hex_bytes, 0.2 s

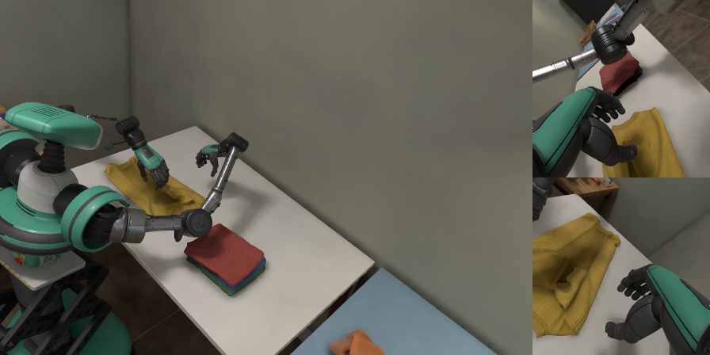R -51 1043 1325, -5 100 4, -78 -6 62, 52, tips 15 13 125, 21 80 125, 4 81 125, -12 81 122, -28 82 110. L -238 1039 1195, 14 99 0, -79 11 61, 52, tips 15 -13 125, 21 -80 125, 4 -80 125, -13 -81 122, -28 -83 109. Base. Camera 1197, 11 61 78, 98 -18 0

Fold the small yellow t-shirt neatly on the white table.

7F277C7F48028087F674780080080080080080080080080080080080080080080080B79D80D800800800753800800800800800800800800800800800800800800800800800800
